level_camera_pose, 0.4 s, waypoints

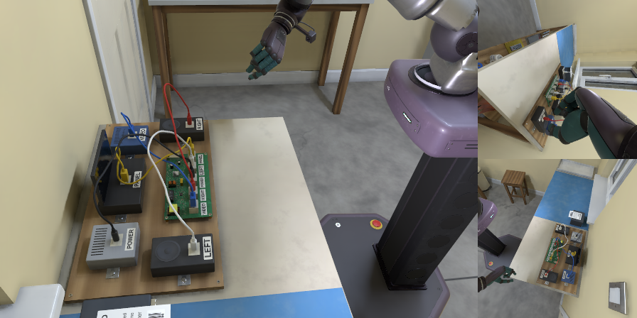R 52 495 892, -70 71 -9, 12 0 -99, 11, tips 15 29 124, 15 65 125, 7 44 74, -10 40 66, -21 39 59. Base. Camera 656, 2 68 74, 100 -3 0
R513624473430571491512500401011t500500500i500500500m500500500r500500500l500500500 B500500500

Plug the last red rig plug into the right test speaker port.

done
